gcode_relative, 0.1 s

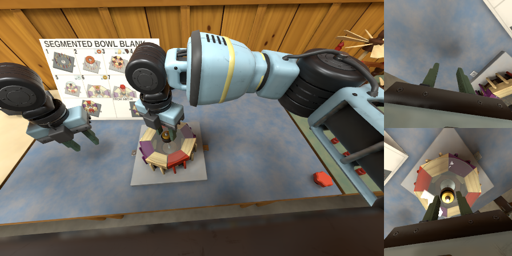R 453 57 114, 0 0 -100, -51 -86 0, 39. L 448 308 91, 0 0 -100, 38 -93 0, 43. Base. Head -4 53. Camera 206 -5 459, 60 -4 -80, -7 -100 0

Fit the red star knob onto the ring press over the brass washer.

T1 G91 G1 X0.7 Y-6.2 Z6.9 A0.0 B0.0 C0.0 S57.8
